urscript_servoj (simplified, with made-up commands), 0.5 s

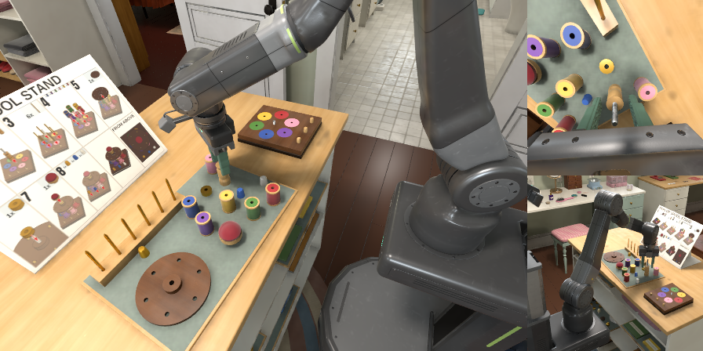R joints -19 38 81 0 62 -36, 561 92 74, 0 0 -100, 82 -57 0, 44. Torso joints 417. Base. Camera 225 498 541, 34 -62 -71, -90 -42 -6
servoj([-0.3240, 0.6648, 1.4090, -0.0073, 1.0778, -0.6324])
rq_move(152)
set_torso([0.417])
set_base([0.000, 0.000, 0.0000])

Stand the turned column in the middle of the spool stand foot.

servoj([-0.3248, 0.6862, 1.4285, -0.0077, 1.0343, -0.6309])
set_base([0.000, 0.000, -0.0001])
